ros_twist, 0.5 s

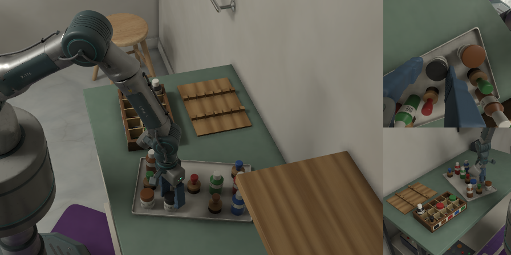R 417 -356 57, -1 0 -100, -15 99 0, 52. Base. Camera -156 -1238 1432, 42 56 -72, 82 -57 4

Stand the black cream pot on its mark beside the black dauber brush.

twist: {linear: {x: 0.000, y: 0.000, z: -0.001}, angular: {x: 0.00, y: -0.01, z: 0.00}}
gripper: {position: 0.039}
cmd_vel: {linear: {x: 0.000, y: 0.000}, angular: {z: 0.000}}
